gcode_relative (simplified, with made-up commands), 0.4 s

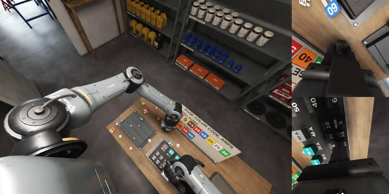R 279 -42 62, 0 -1 -100, -98 -19 0, 4. L 440 158 19, 0 0 -100, -74 67 0, 39. Base. Camera 196 55 893, 26 40 -88, 84 -55 0

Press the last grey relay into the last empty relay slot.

T1 G91 G1 X-0.1 Y-0.1 Z0.8 A0.0 B0.0 C0.0 S0.0
T2 G91 G1 X0.0 Y0.0 Z0.0 A0.0 B0.0 C0.0 S16.7
